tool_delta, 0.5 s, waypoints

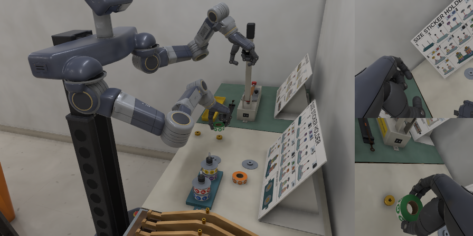R 159 599 1105, 1 100 1, 91 -1 41, 49, tips 15 13 124, 24 76 125, 6 77 125, -9 41 57, -21 40 52. L 254 328 1103, 0 100 0, -90 0 44, 23, tips 17 -21 107, 17 -74 108, 6 -43 74, -10 -40 66, -21 -39 59. Base. Camera 697, -2 45 89, 100 5 0

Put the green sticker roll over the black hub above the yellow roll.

R413433458501499499485t501518498i499491499m500491498r499501499l500501499 L500500500500500500501i500499500m500500500r500500499l500500499 B500500500
